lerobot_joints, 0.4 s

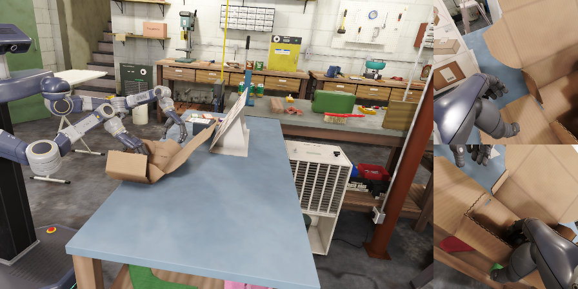R joints -11 80 -72 74 39 -91 68, 511 151 15, 2 1 -100, 99 15 3, 71, tips 16 3 125, 21 88 125, 4 90 124, -12 85 121, -27 86 109. L joints 57 82 -62 67 86 -77 16, 602 334 67, -7 -41 -91, -100 -3 9, 63, tips 15 -7 124, 21 -86 125, 4 -86 125, -12 -87 122, -27 -89 109. Torso joints 395. Base. Camera 1120 -826 575, -23 90 -38, 96 27 7
{"right_j1.pos": -11.0, "right_j2.pos": 80.5, "right_j3.pos": -71.9, "right_j4.pos": 74.2, "right_j5.pos": 39.0, "right_j6.pos": -91.0, "right_j7.pos": 68.4, "right_grip.pos": 74, "right_thumb_x.pos": 15.7, "right_thumb_y.pos": 2.9, "right_thumb_z.pos": 124.9, "right_index_x.pos": 20.6, "right_index_y.pos": 88.3, "right_index_z.pos": 124.7, "right_middle_x.pos": 3.6, "right_middle_y.pos": 90.3, "right_middle_z.pos": 124.0, "right_ring_x.pos": -12.2, "right_ring_y.pos": 84.7, "right_ring_z.pos": 121.3, "right_little_x.pos": -26.9, "right_little_y.pos": 86.2, "right_little_z.pos": 109.2, "left_j1.pos": 56.6, "left_j2.pos": 81.7, "left_j3.pos": -61.9, "left_j4.pos": 66.5, "left_j5.pos": 86.2, "left_j6.pos": -76.5, "left_j7.pos": 15.7, "left_grip.pos": 66, "left_thumb_x.pos": 15.0, "left_thumb_y.pos": -7.4, "left_thumb_z.pos": 124.2, "left_index_x.pos": 21.4, "left_index_y.pos": -85.6, "left_index_z.pos": 125.1, "left_middle_x.pos": 4.1, "left_middle_y.pos": -86.1, "left_middle_z.pos": 125.2, "left_ring_x.pos": -12.1, "left_ring_y.pos": -86.8, "left_ring_z.pos": 121.7, "left_little_x.pos": -27.2, "left_little_y.pos": -88.7, "left_little_z.pos": 109.3, "t1.pos": 395.2, "forward.pos": 0.0, "left.pos": 0.0, "turn_left.pos": 0.0}

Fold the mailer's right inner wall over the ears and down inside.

{"right_j1.pos": -10.7, "right_j2.pos": 79.7, "right_j3.pos": -72.1, "right_j4.pos": 73.6, "right_j5.pos": 39.7, "right_j6.pos": -90.4, "right_j7.pos": 67.7, "right_grip.pos": 74, "right_thumb_x.pos": 15.3, "right_thumb_y.pos": 3.5, "right_thumb_z.pos": 124.9, "right_index_x.pos": 20.9, "right_index_y.pos": 88.1, "right_index_z.pos": 124.9, "right_middle_x.pos": 3.9, "right_middle_y.pos": 89.5, "right_middle_z.pos": 125.7, "right_ring_x.pos": -12.2, "right_ring_y.pos": 84.5, "right_ring_z.pos": 121.3, "right_little_x.pos": -27.0, "right_little_y.pos": 86.2, "right_little_z.pos": 109.1, "left_j1.pos": 56.3, "left_j2.pos": 75.7, "left_j3.pos": -55.6, "left_j4.pos": 64.3, "left_j5.pos": 95.6, "left_j6.pos": -73.3, "left_j7.pos": 11.0, "left_grip.pos": 66, "left_thumb_x.pos": 15.0, "left_thumb_y.pos": -7.7, "left_thumb_z.pos": 124.2, "left_index_x.pos": 21.3, "left_index_y.pos": -85.3, "left_index_z.pos": 125.1, "left_middle_x.pos": 4.1, "left_middle_y.pos": -85.7, "left_middle_z.pos": 125.2, "left_ring_x.pos": -12.0, "left_ring_y.pos": -86.5, "left_ring_z.pos": 121.7, "left_little_x.pos": -27.2, "left_little_y.pos": -88.9, "left_little_z.pos": 109.2, "t1.pos": 394.6, "forward.pos": 0.1, "left.pos": 0.0, "turn_left.pos": 0.0}
